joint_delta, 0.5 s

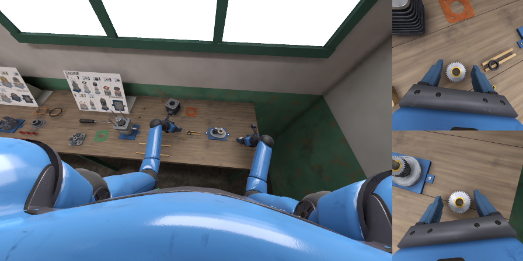R joints 20 2 89 24 -68 131, 535 -288 35, 50 23 -84, 42 -91 0, 74. L joints 8 9 80 27 -64 130, 591 195 37, 48 -34 -81, -58 -81 0, 68. Torso joints 801. Base. Head 5 60. Camera 97 6 860, 50 4 -87, 9 -100 0

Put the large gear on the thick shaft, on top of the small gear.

L499500488498513500500 B500500500 E500499
